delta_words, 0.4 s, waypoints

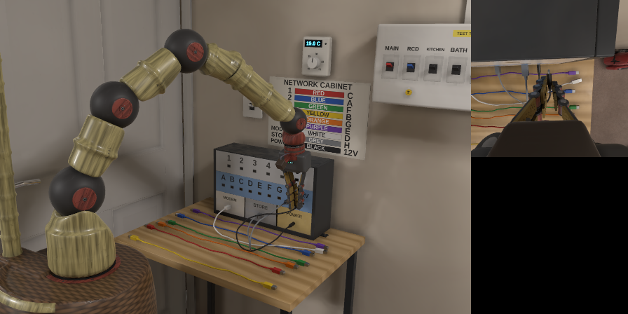R 201 536 1472, 9 99 12, 82 0 -58, 10. Camera 678, 0 25 97, 100 -1 0

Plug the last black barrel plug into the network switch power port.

R right 1 down 4 away 3 tipaway 0 close 10
